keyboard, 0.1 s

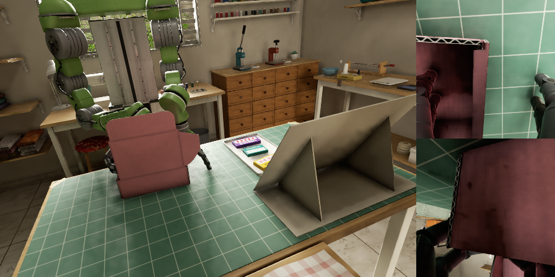R -329 392 652, -13 50 -86, 99 9 -10, 7, tips 19 -11 130, 18 13 128, -18 5 130, -18 -5 130. L -114 436 712, 3 100 0, 96 -3 27, 126, tips 18 74 147, 18 -74 147, -18 -74 147, -18 74 146. Base. Camera 453, -4 41 91, 100 9 0

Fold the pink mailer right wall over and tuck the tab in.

R> f1 x7 index 0 -1 0 L> x9
